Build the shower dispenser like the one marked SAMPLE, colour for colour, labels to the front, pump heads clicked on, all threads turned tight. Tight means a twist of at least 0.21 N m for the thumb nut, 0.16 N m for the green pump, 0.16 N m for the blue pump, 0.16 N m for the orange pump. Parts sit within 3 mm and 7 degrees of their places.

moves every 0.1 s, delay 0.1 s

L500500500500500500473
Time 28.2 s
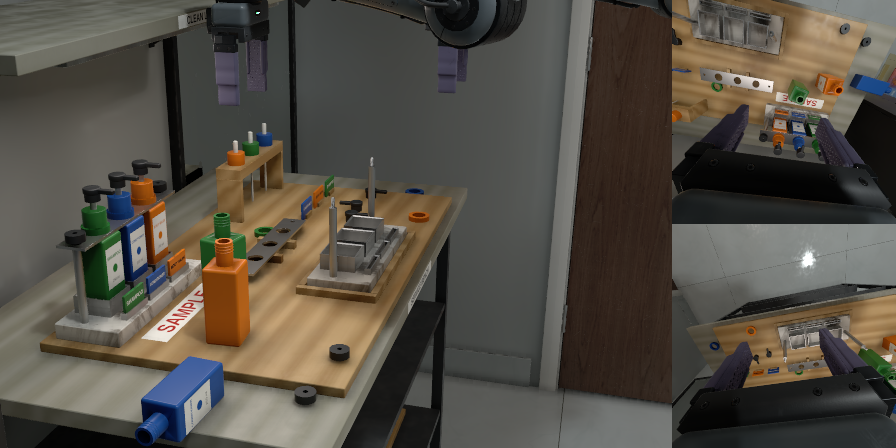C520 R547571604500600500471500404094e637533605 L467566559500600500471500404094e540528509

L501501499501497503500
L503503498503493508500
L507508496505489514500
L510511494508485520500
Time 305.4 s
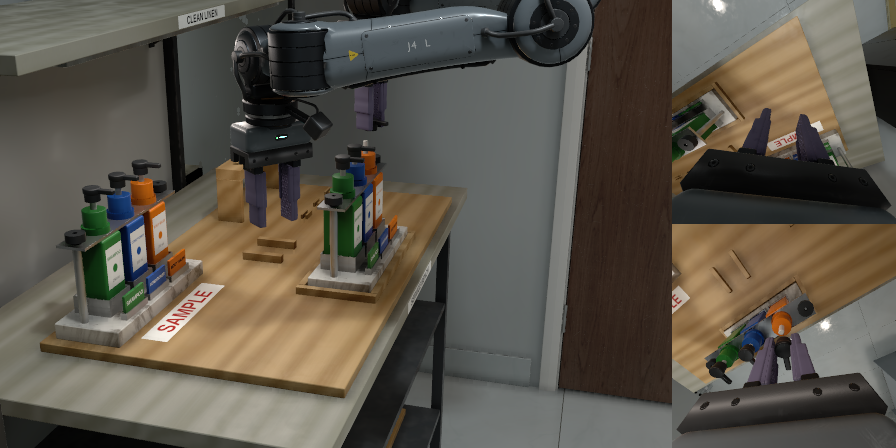C520 R514589607500600500561500579022e595533617 L479600522500600500418500443037e560534508

R500501499
hold
hold
hold
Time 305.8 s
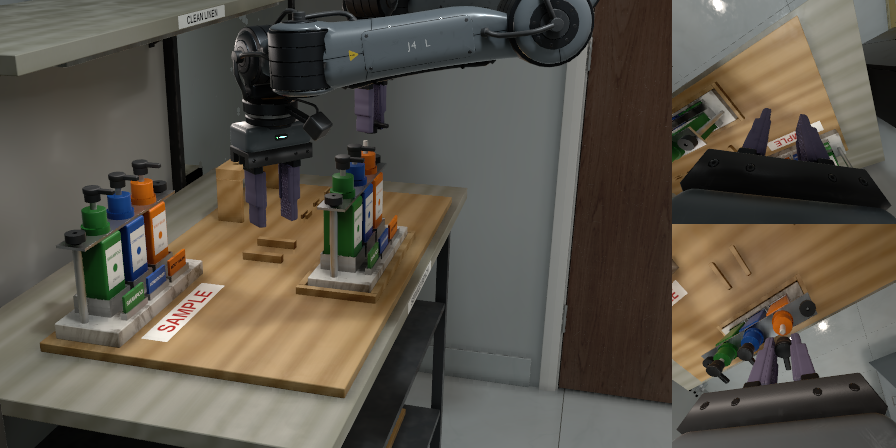C520 R514590606500600500560500580022e595533617 L479600522500600500418500443037e560534508

hold
hold
R497503502
R494505504499500499500
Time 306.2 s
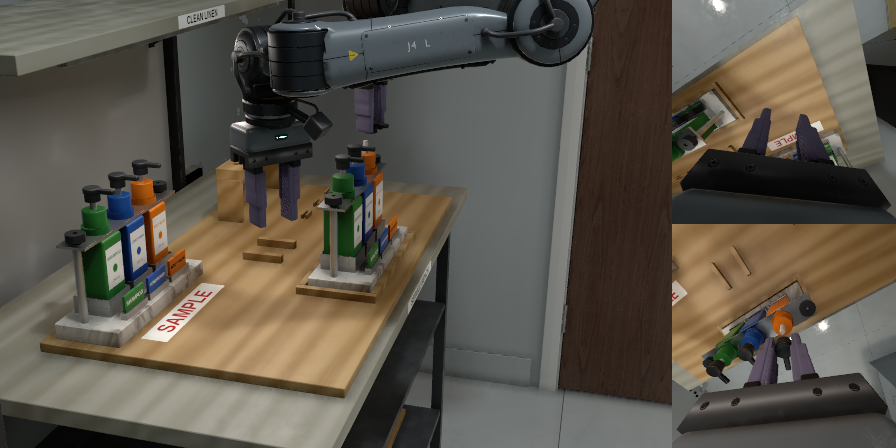C520 R514590606500600500560499580022e594534617 L480600521500600500418500443037e560534508

R495506504
R497506501
R499505502
R500504501500499500500
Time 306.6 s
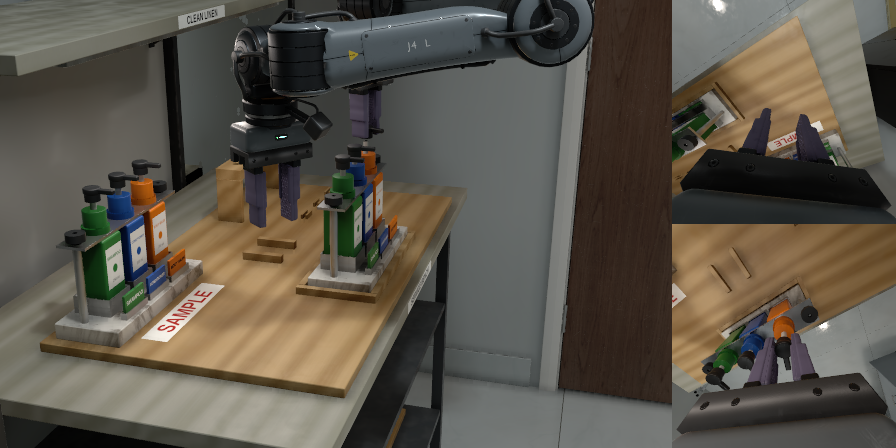C520 R512593608501600499560500580022e592534618 L479600522500600500418500443037e560534508

R500504499500493500500
R500503499500488500500
R500503500500485500500
R500504500500485500500
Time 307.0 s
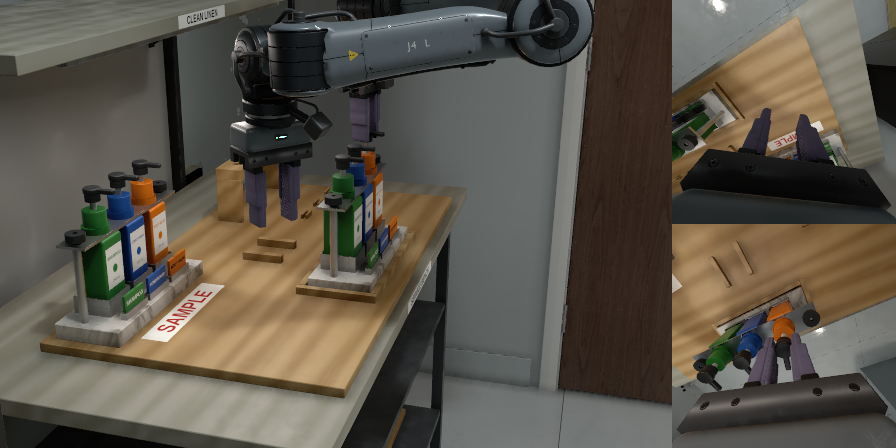C520 R512594608501600500547500589022e591535620 L479600522500600500418500443037e560533508

R501505500500485500500e500501509
R501505500500486500500e501501510
R502504500500491500500
hold
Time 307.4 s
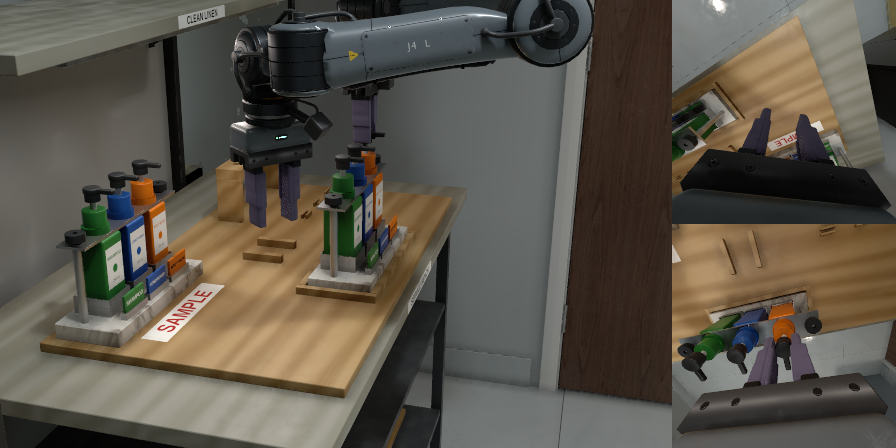C520 R512595608501600500530500595022e591535621 L479600522500600500418500443037e560534508

hold
hold
R501506500
R502509500
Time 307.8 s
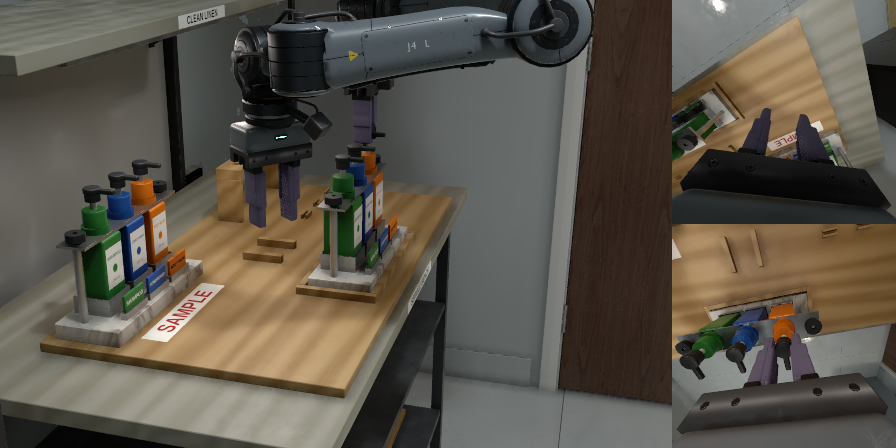C520 R512595608501600500529500596022e591535621 L479600522500600500418500443037e560534508

R502510500
R503511500
R503512500
R503514500
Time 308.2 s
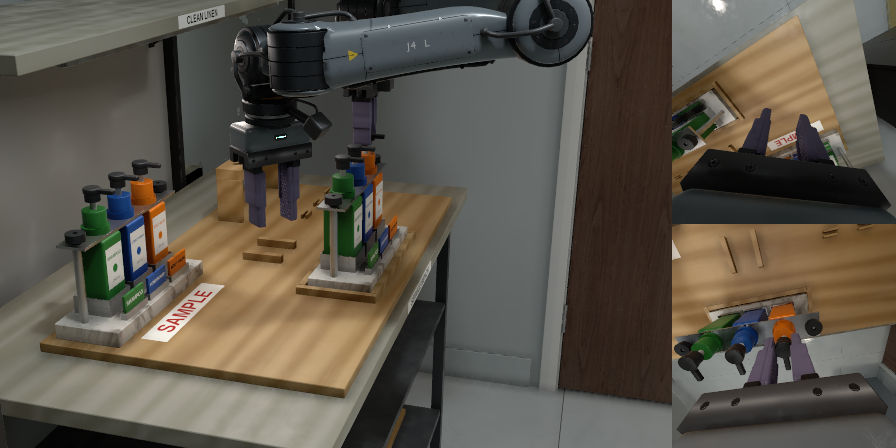C520 R512595608500600500528500596022e591535623 L479600522500600500418500443037e560534508

hold
hold
R503506500
R502503500
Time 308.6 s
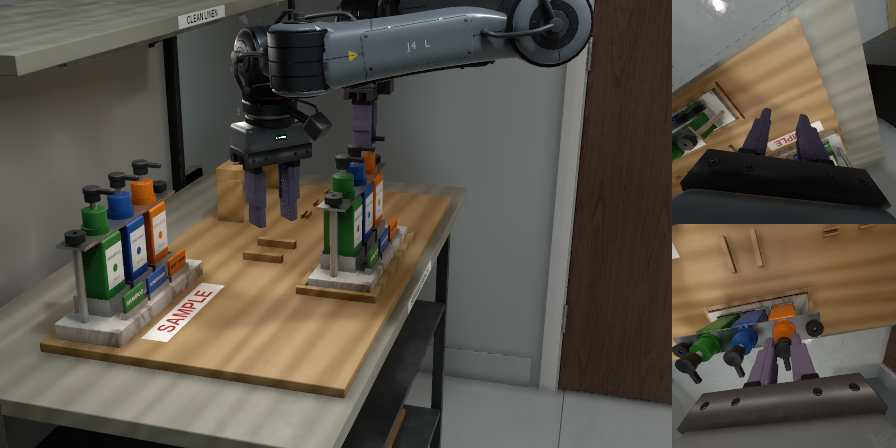C520 R512596608500600500528500596022e590535626 L479600522500600500418500443037e560534508

R501500500
R500498500
R500497500
hold
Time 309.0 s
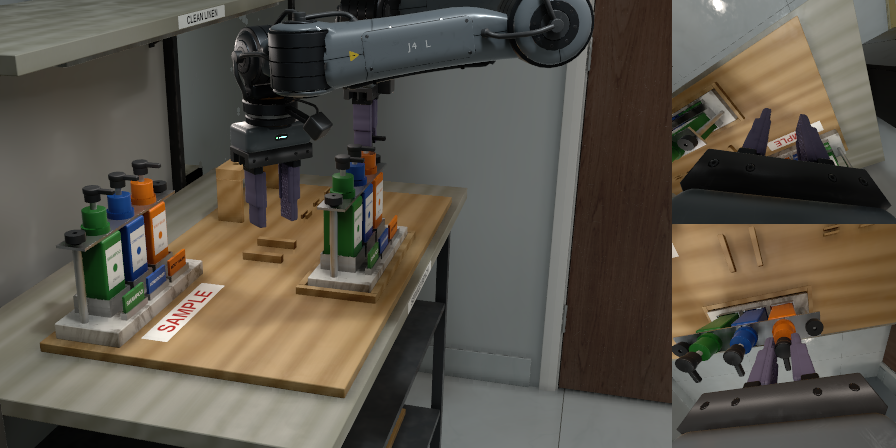C520 R512596607501600500528500596022e590535624 L479600521500600500418500443037e560534509

hold
R500500500
hold
hold
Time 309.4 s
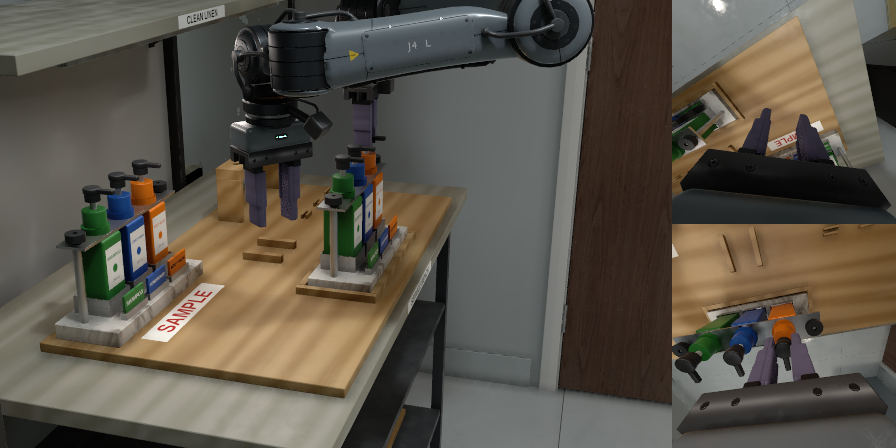C520 R512596608501600500529500596022e590535624 L479600522500600500418500443037e560534509

hold
R500500500500500500538
hold
hold
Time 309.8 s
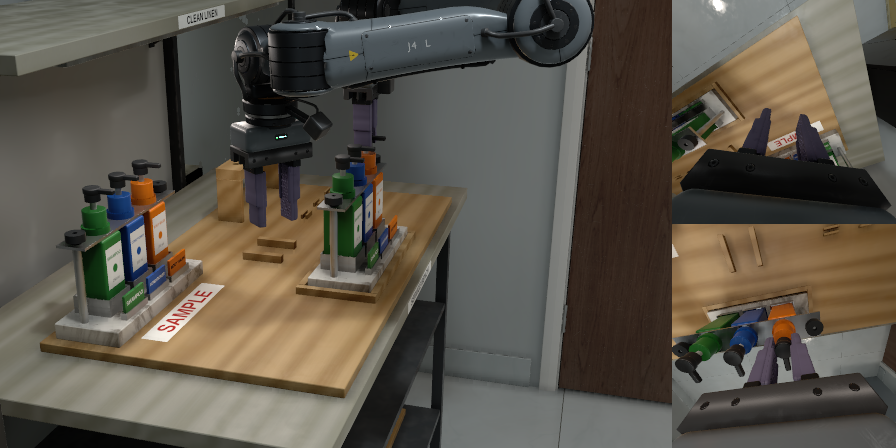C520 R512596607501600500529500596022e590535624 L479600522500600500418500443037e560534509

hold
hold
hold
hold
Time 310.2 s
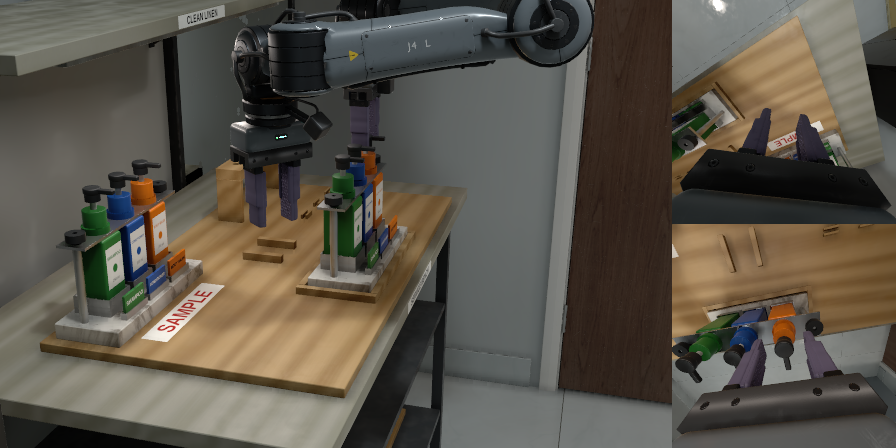C520 R512596607501600500529500596059e590535624 L479600522500600500418500443037e560534509

hold
hold
Re505500503
Re508499508
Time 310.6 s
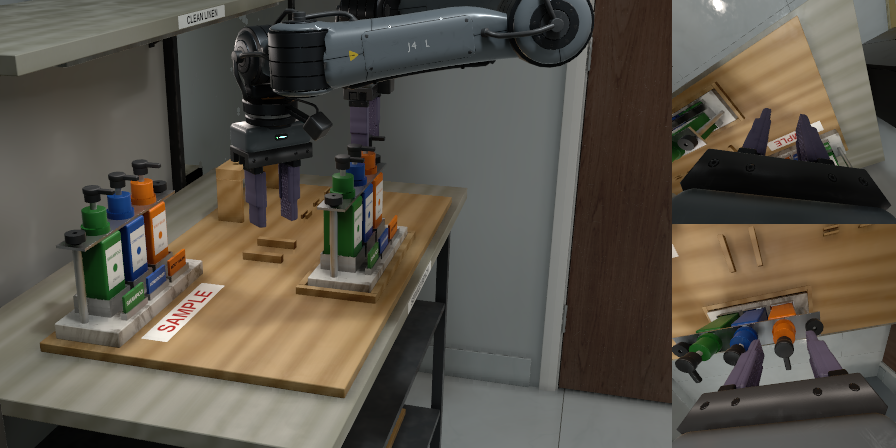C520 R512596607501600500529500596060e590535624 L479600521500600500418500443037e560534509

Re508498510
Re507498510
Re507498510
R500500500500504500500
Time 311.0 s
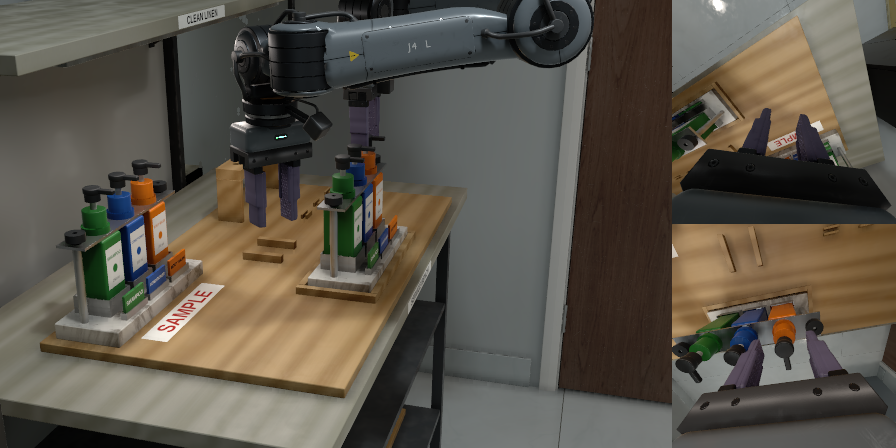C520 R512596608501600500529500596060e593535627 L479600521500600500418500443037e560534509

R500498500500513500500
R500497500500523500500
R500498500500533500500
R500498500500538500500
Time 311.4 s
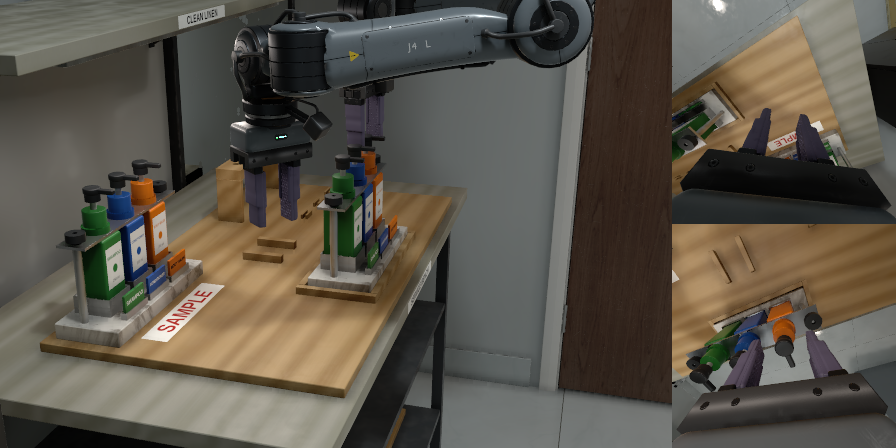C520 R512595607501600500552500585060e595534629 L479600522500600500418500443037e560534509

R500495500500539500500e506497508
R502483505500531500500e511496501
R507465514500516501500e517494484
R513455526500506501500e522491472
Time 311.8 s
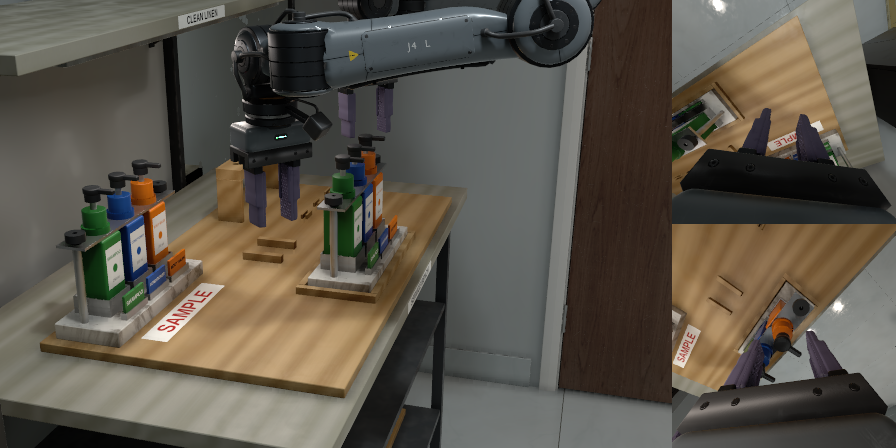C520 R513590609501600499587500550060e599533630 L479600522500600500418500443037e560534509

R519459539501504500500e524487467
R523470548501504500500e522485466
R525482551501504500500e518485469
R522495544501503500500e512489477
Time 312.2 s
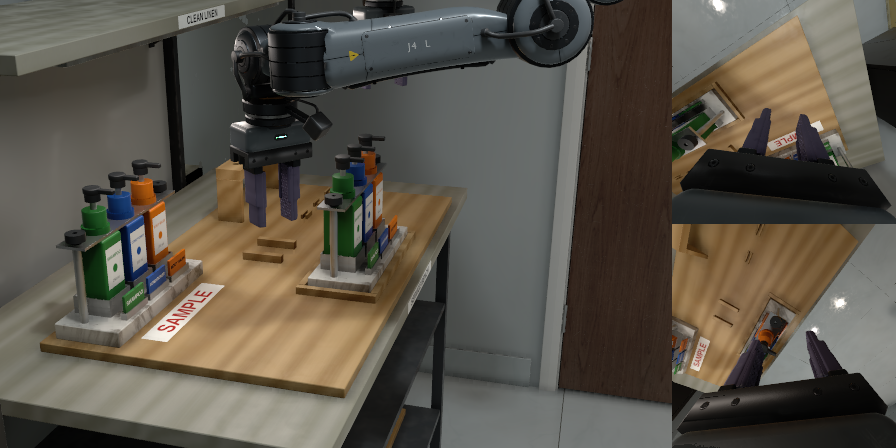C520 R522574627500600499590501543060e609528616 L479600522500600500418500443037e560534509

R514509529501502500500
R507514515
R503509506
hold
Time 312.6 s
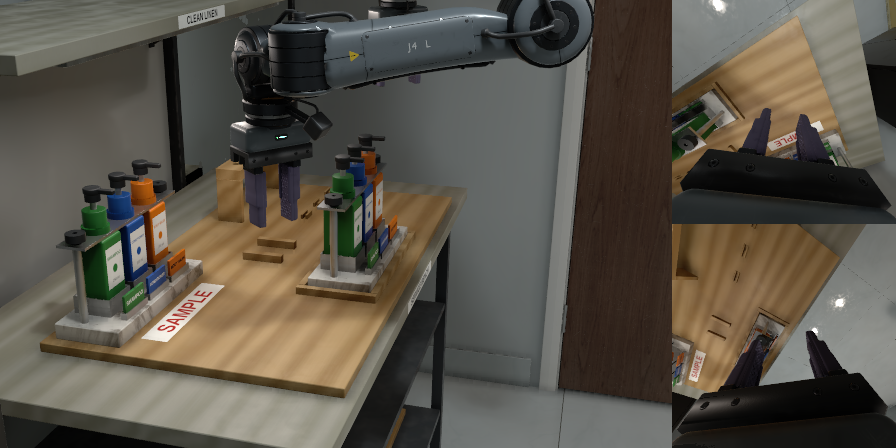C520 R527577637500600499592500540060e612525608 L479600522500600500418500443037e560534509

hold
hold
hold
hold
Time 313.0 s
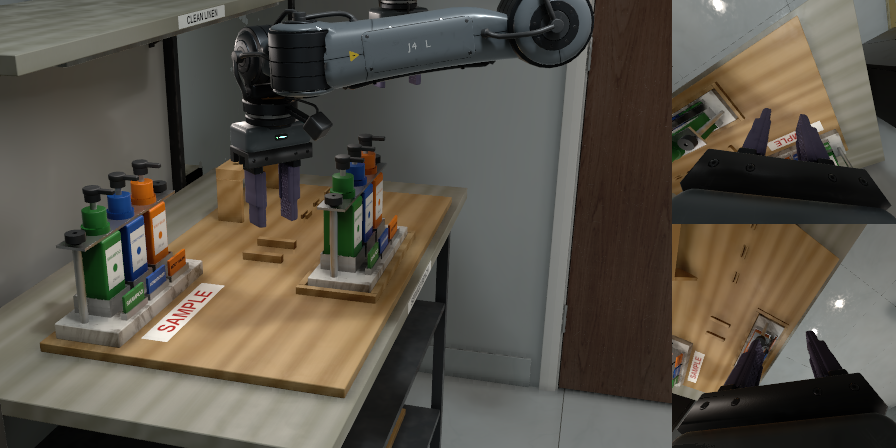C520 R527577638500600500592500540060e612524609 L479600522500600500418500443037e560534509

hold
hold
hold
hold
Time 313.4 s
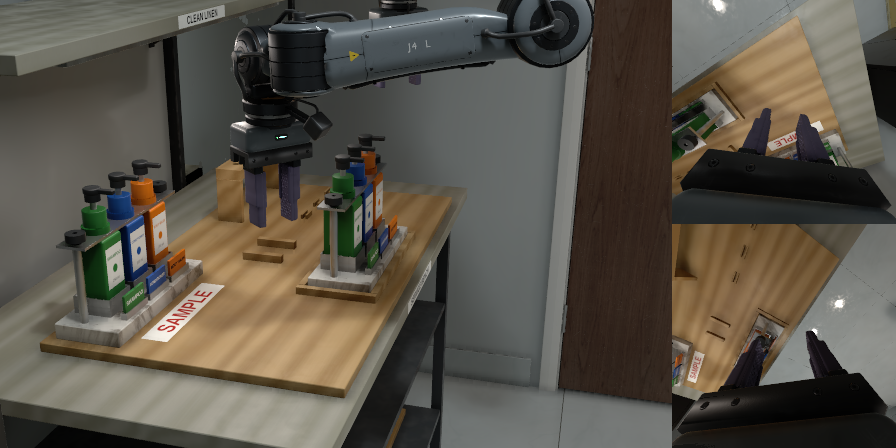C520 R527577638500600500591500540060e612524609 L479600522500600500418500443037e560534509

hold
hold
hold
hold
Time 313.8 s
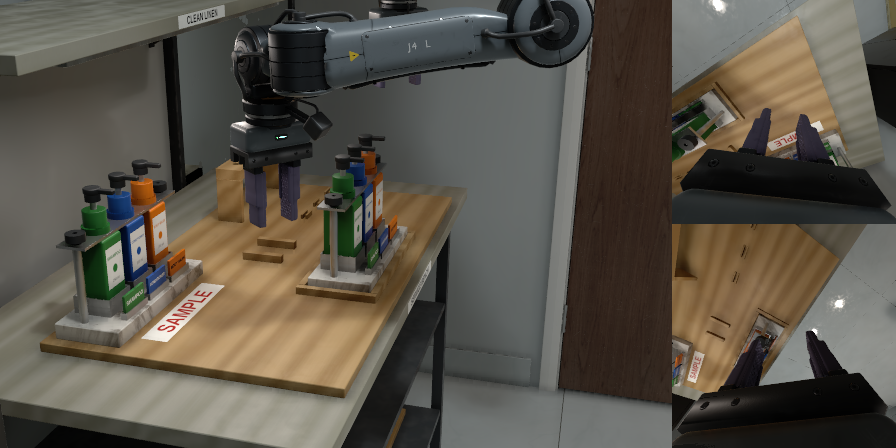C520 R527577638500600500591500540060e612524609 L479600522500600500418500443037e560534509

hold
hold
hold
hold
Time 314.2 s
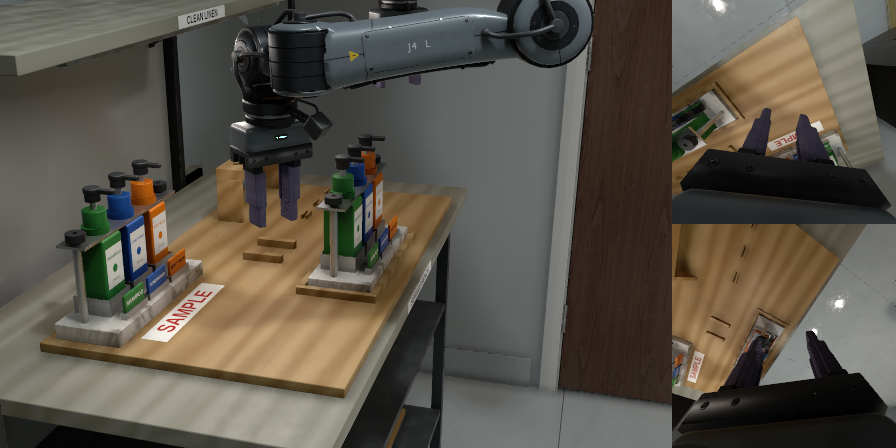C520 R527577638500600500591500540060e612524609 L479600522500600500418500443037e560534509

done
